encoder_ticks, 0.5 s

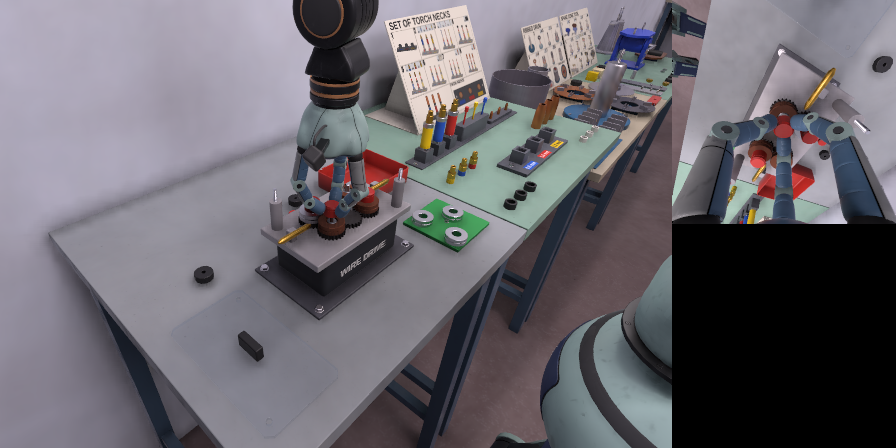R joints -16 15 114 -3 45 19, 406 120 142, 0 0 -100, 100 -1 0, 19, tips 0 -18 146, 15 9 146, -15 9 146. Torso joints 292. Base. Camera 68 484 467, 54 -60 -59, -73 -68 3
1861,2219,3343,2014,2554,2263,19,0,-18,146,15,9,146,-15,9,146,292,0,0,2048

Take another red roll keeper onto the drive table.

1893,2293,3171,2028,2652,2560,4,0,-8,142,2,2,140,-3,1,140,292,0,0,2048
